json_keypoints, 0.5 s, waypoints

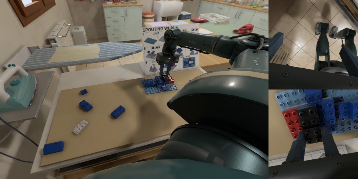R 375 -595 905, 1 0 -100, 54 84 1, 30. L 301 282 1125, 0 0 -100, 0 -100 0, 110. Base. Head -45 43. Camera 88 -59 1308, 52 -52 -68, -71 -71 0
{"right": {"points": [373.2, -594.6, 1025.2, 361.0, -615.9, 905.1, 388.1, -573.3, 905.4]}, "left": {"points": [300.6, 281.9, 1245.3, 300.6, 216.9, 1125.3, 300.6, 346.9, 1125.3]}, "base": [0.0, 0.0, 0.000], "head": [-0.787, 0.743]}

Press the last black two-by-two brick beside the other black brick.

{"right": {"points": [373.0, -593.8, 1008.5, 363.8, -610.5, 888.4, 385.0, -577.2, 888.6]}}
